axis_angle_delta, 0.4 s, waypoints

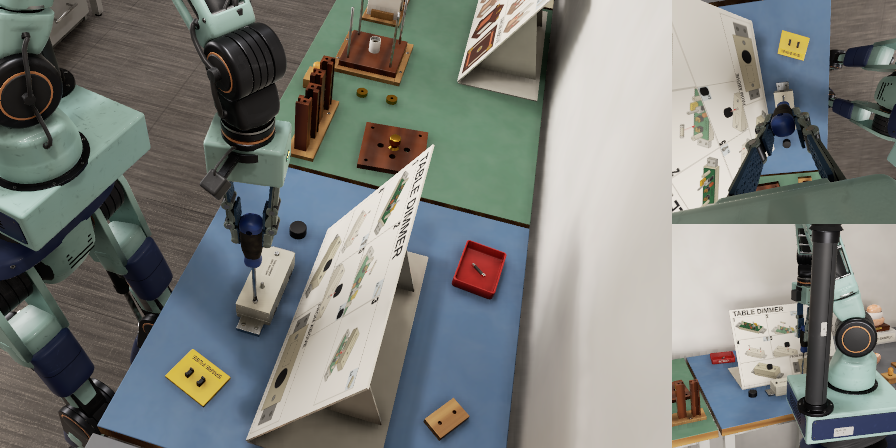R 389 35 1068, 0 0 -100, -94 -34 0, 31. Base. Camera 710 -442 1750, -25 61 -76, 89 46 7

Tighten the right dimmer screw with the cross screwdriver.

position: 0.1 0.1 -0.3; rotation: -0.01 0.00 -1.00 49.7; gripper: 0.0
base: 0.0 0.0 0.0
